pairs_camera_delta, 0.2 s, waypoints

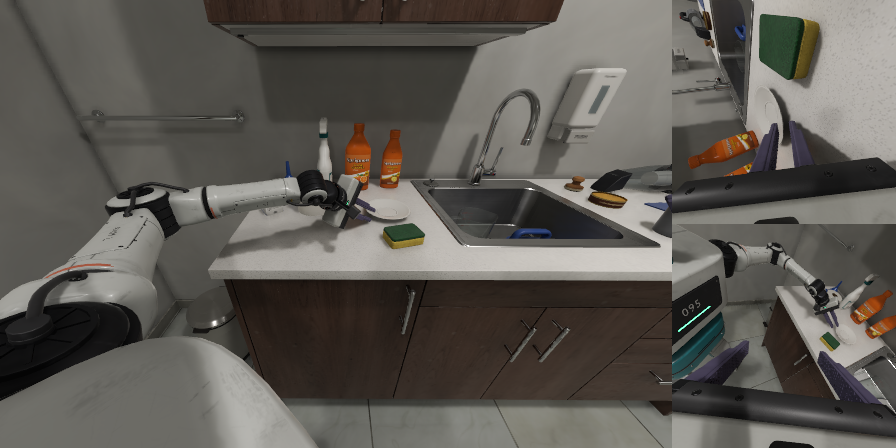R 243 28 130, -56 30 77, 51 -61 61, 128. L 101 -32 691, 59 18 78, -40 91 9, 20. Camera 359, 0 -86 -52

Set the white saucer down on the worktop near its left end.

R: position x=+0 y=+0 z=+0 | L: position x=+8 y=-1 z=+9 rotation rx=+0.1 ry=+0.0 rz=+0.0
